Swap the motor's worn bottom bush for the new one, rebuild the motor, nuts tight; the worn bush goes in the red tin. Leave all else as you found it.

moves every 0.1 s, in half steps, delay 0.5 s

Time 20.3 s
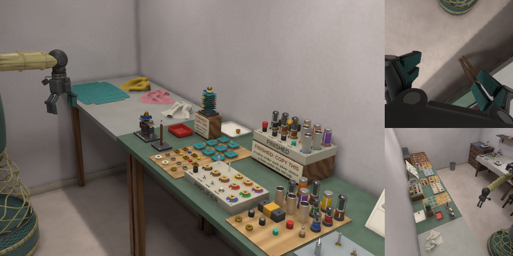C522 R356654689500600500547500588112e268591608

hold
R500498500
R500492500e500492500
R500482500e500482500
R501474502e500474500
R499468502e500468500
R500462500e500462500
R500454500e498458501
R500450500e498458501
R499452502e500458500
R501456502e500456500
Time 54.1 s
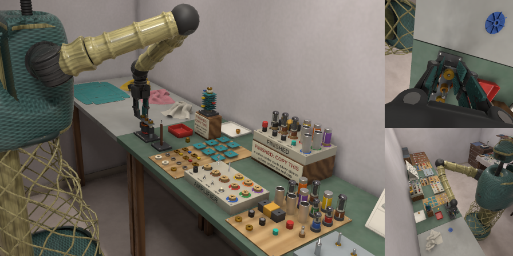C522 R440672732501600500584499554030e494547648

R514500467
R494500479
R487500491
hold
hold
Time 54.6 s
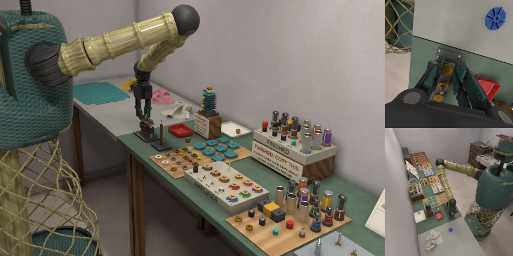C522 R445672728499600500584501554030e495547642

hold
R481498515
R469498533
R464500544
R466500544
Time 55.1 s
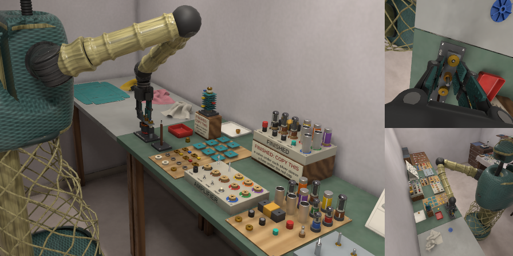C522 R446672724500600500584500554030e495547637

R488500532
R510500514
R524500490
R529500468
R535500460
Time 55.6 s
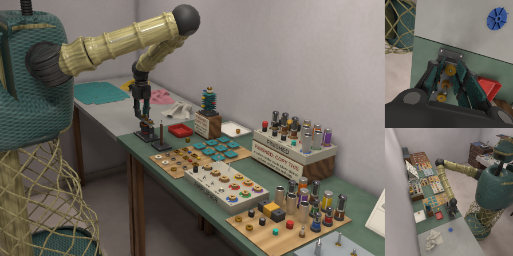C522 R442672729501600500584499554030e494547645

R531500459
R510498468
R490498484e501500489
R474500511
R469500533
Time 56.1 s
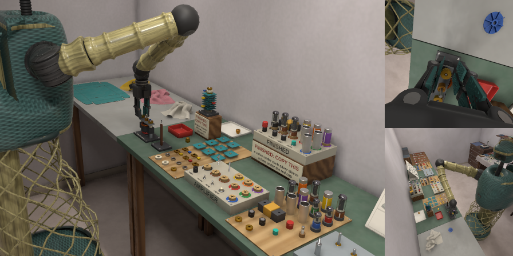C522 R443672730499600499584501554030e494547644

R465500542
R467500542
R488500532
R510500516
R523498492
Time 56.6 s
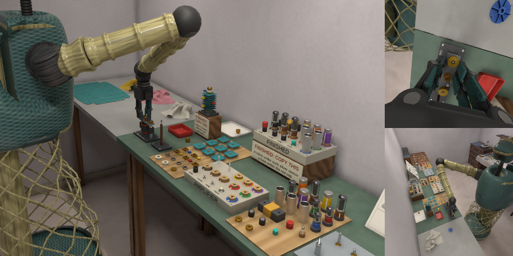C522 R445672725500600500584500554030e495547639

R529498468
R535498458
R531500459
R510500468
R492500484
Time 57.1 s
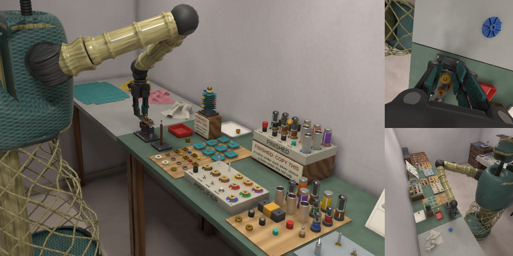C522 R441672734500600500584500554030e494548649

R476500510
R469498533
R463500543e495506553
R467500542e496512549
R488500532e497508530
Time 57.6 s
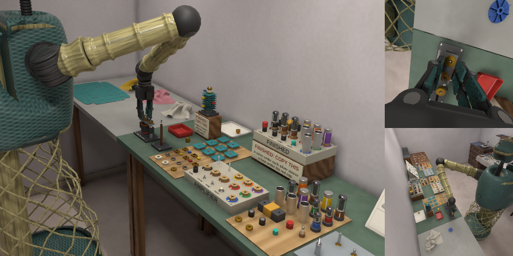C522 R446672725499600500584501554029e495547637

R508500516
R523498492
R529498468
R535498458
R533500458
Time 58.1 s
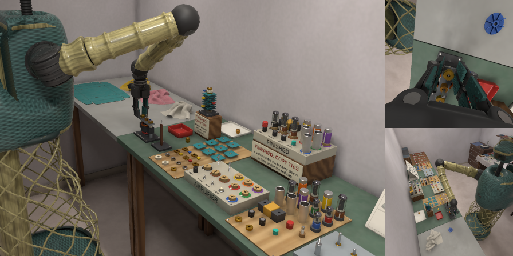C522 R441672731501600500584500554030e494547648

R510500468
R492500484
R476500510
R471498530
R482500527
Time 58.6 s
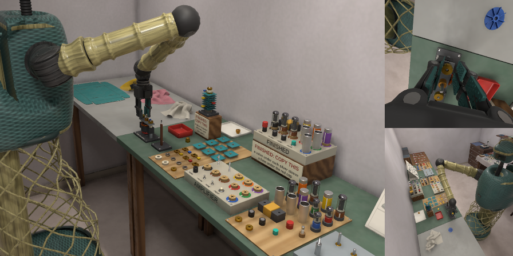C522 R444672729499600500584501554029e495548641

R495500514
R505498505
hold
hold
hold
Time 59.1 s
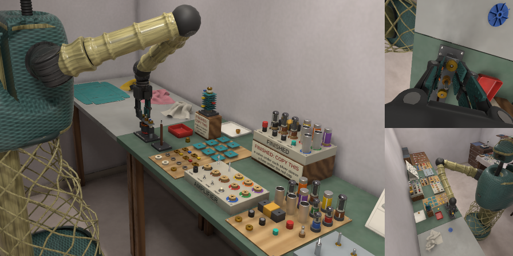C522 R444672726500600500584500554030e495547642

R498500501500500500481
hold
R500500500
hold
hold
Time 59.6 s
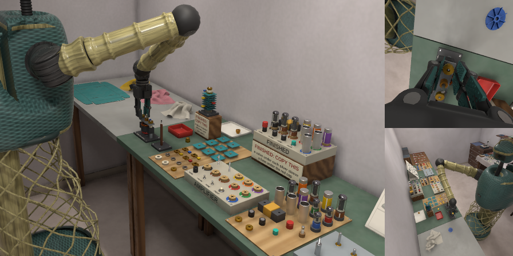C522 R443672729500600500584500554029e494547643

R500496500
hold
hold
R498498501
hold
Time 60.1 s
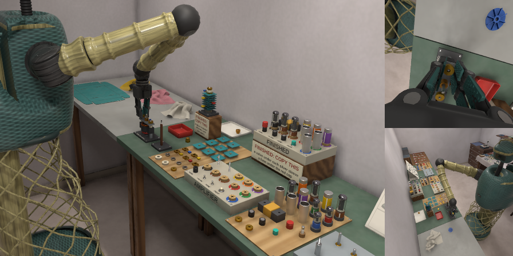C522 R443672729500600500584500554021e495547643

hold
R500500500
R500498500
R500492500
R498482501
R494466502
R484458502
R453486504e494492524
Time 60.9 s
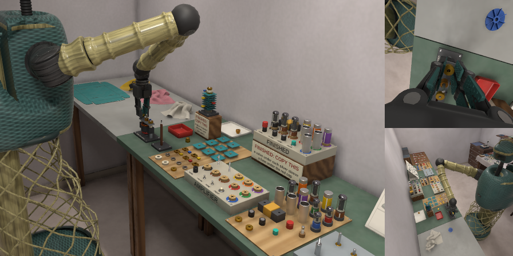C522 R443671729500600500584500554021e494547643

R420524504e493512562
R409548507e491524585
R415556506e490532587
R436570502e497548575
R461584502e501564562
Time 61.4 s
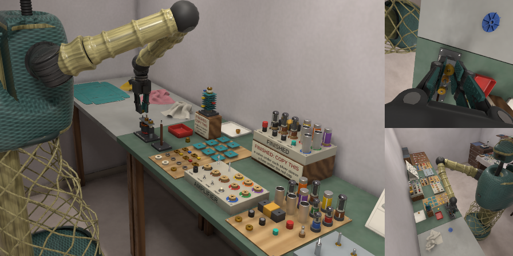C522 R442665729500600500584500554021e493542641

R484582500
R496568499
R498544499
R499526498
R500514500
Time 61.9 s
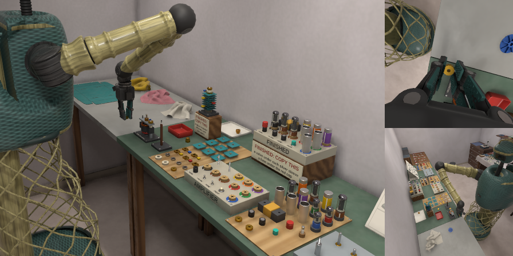C522 R421677730500600499584500554021e491550662

R501508502
hold
hold
hold
R500500500500500500511
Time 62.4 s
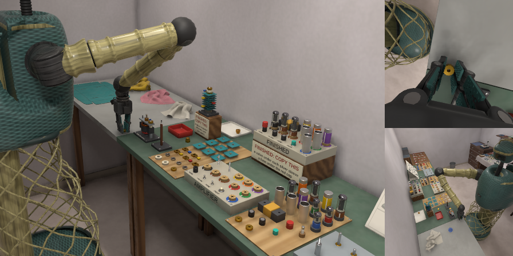C522 R419694730500600500584500554021e492562669

hold
hold
hold
R500494500
R500482500
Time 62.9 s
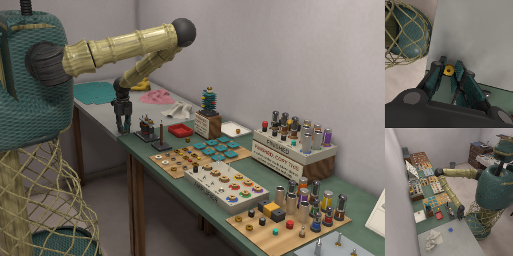C522 R419695730500600500584500554022e492563670

R500460500
R500436500
R498418501e496442468
R498406501
R506400498
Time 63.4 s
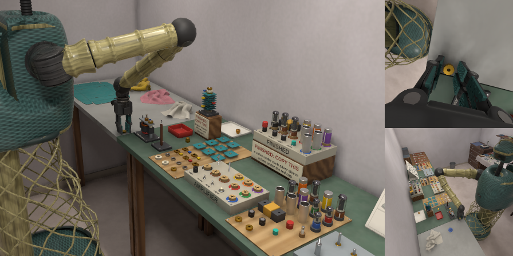C522 R419694730500600500584500554032e492562670

R513400495
R533420483500508500500
R560454468500522500500
R580480457498530501500e517496397
R589494452498530501500
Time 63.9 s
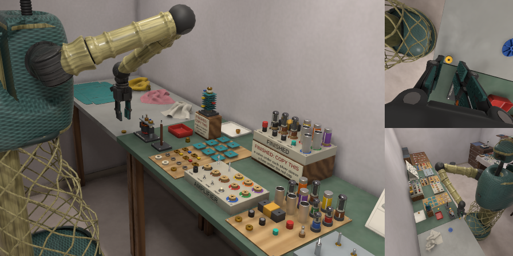C522 R419673730500600500584500554032e490549663

R591500452500528500500
R589500452499528498500
R578514459498526499500
R558540470498520499500
R535556483499512498500
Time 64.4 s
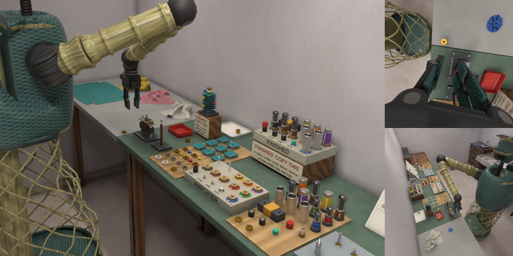C522 R431658724500600500591500542032e491538640

R513556495
R502544499e512530513
R498530501
R500516500500500500500
R500506500
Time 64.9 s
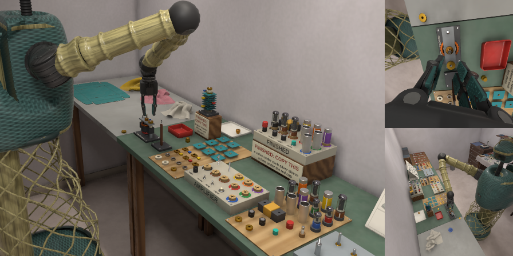C522 R454664712500600500598500518032e494542618

hold
R498500501500500500478
hold
hold
hold
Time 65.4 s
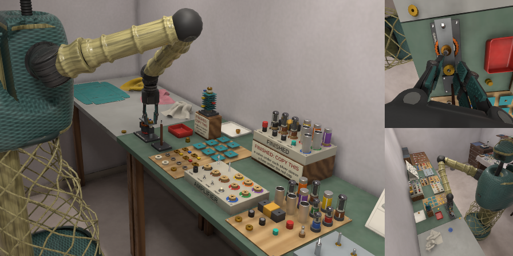C522 R455673711500600500599500517032e496548620

hold
hold
R498498501500470500500
R498498501500440500500
R498498501500430500500
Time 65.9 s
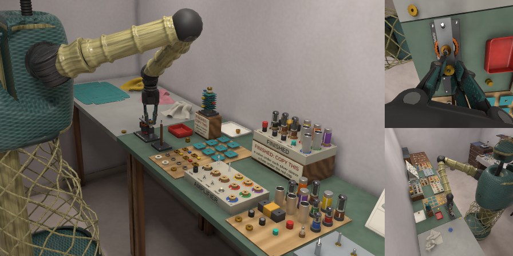C522 R455673711500600500599500517021e496548620

R498498501500430500500
R498498501500430500500
R498498501500436500500e501504498
R498498501500460500500
R498498501500486500510
R498498501500498500508
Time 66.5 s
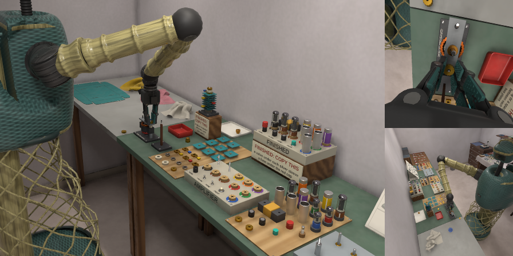C522 R455673711500600500586500550021e496547621

hold
hold
R500500500500506500500
R500500500500542500500
R501500502500576500500
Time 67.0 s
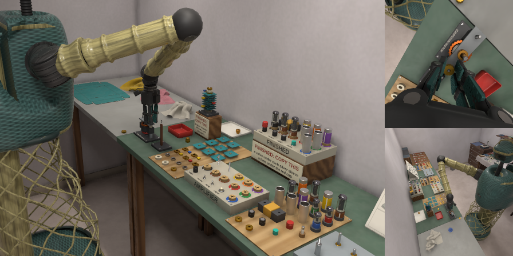C522 R455673711500600500556500583021e496548621

R505500505500558500500
R509500504500522500500
R517500487
R523500469
R512498468
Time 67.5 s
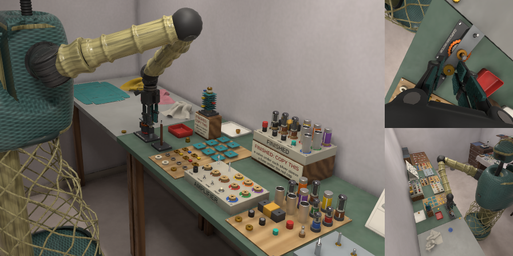C522 R455673711500600500567500574029e496548621

R493498479
R477500508
R469500533
R463500543
R465500542e503506553
